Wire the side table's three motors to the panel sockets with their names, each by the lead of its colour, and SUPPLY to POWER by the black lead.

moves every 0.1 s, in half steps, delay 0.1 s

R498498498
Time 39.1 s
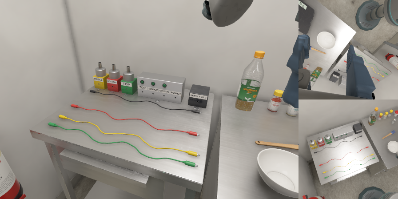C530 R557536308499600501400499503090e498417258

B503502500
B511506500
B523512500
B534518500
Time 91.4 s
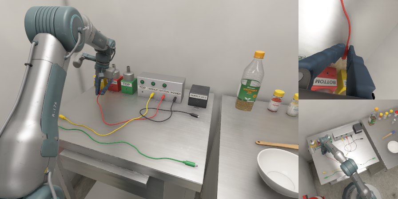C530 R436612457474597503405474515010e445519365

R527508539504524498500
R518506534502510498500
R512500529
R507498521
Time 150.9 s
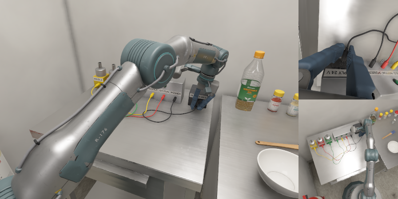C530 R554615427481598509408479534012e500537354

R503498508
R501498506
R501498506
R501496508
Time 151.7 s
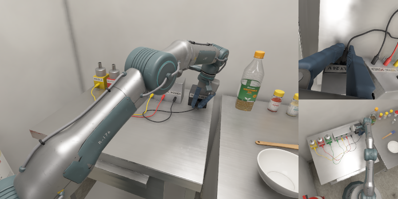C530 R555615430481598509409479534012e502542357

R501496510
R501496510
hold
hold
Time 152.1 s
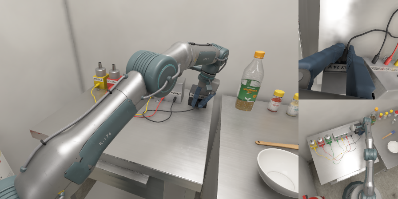C530 R556615431480598508409479534012e502545358

R499498504
R498498500
R498498498
R496498497
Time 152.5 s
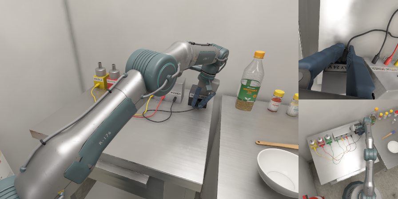C530 R556615431481598509408479534012e502544358

hold
hold
hold
hold
R495498495
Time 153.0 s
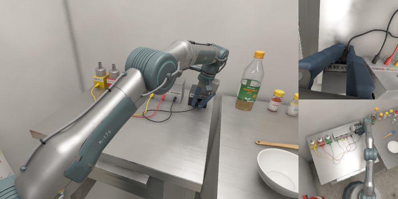C530 R556615431481598509408479534012e501542357

hold
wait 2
R496496497500500500510
R496496497500500500505
hold
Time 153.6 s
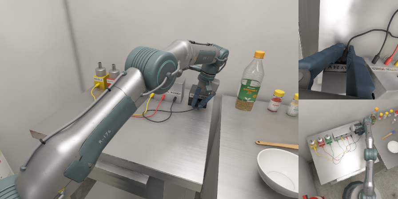C530 R556615431481598510408479534012e501542357

hold
R498498498
hold
hold
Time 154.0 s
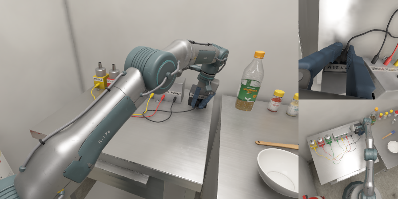C530 R555615431481598510408479534017e501542357

hold
R497476492
R496454482
R493432463
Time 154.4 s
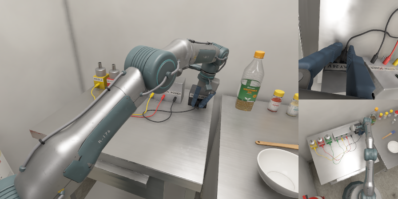C530 R555612430481598510408479534017e501541356

R487424443498500498537
R476428422497500494500
R468440405495500489500
R464446396492500487500
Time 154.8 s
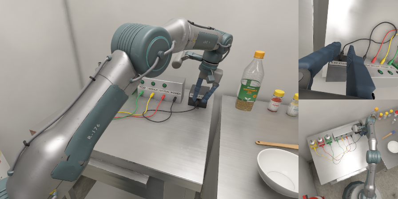C530 R552599418484598509408482535031e496527348

R464448394492500487500
R464450394492500487500
R464452396492500487500
R468456405493500489500
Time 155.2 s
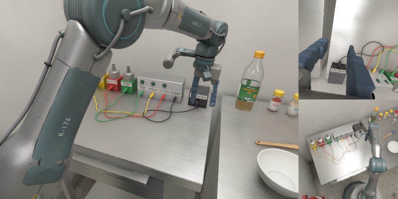C530 R544589396494600504407493536054e482507332

R471462419493500491500
R478470440495500495500
R487480461
R493490481
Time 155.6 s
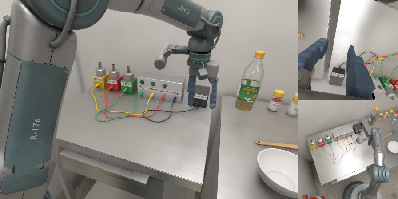C530 R539582381500600501407500536054e470498320

hold
hold
R498496498
hold
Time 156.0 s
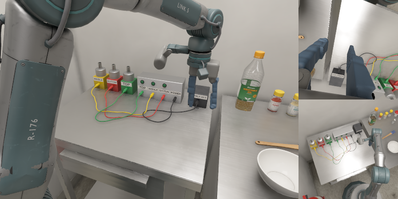C530 R538582380500600500407500536054e469497318

hold
hold
hold
hold
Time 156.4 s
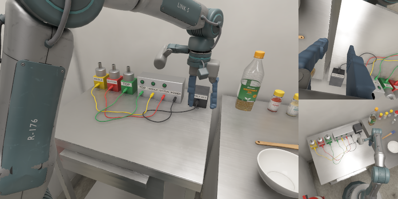C530 R538581380500600500407500536054e469497318

hold
hold
hold
hold
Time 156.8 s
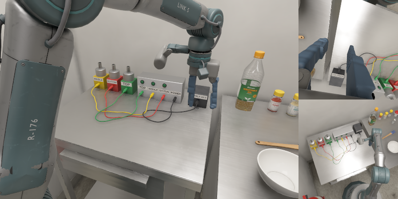C530 R538581380500600500407500536054e469497318

done
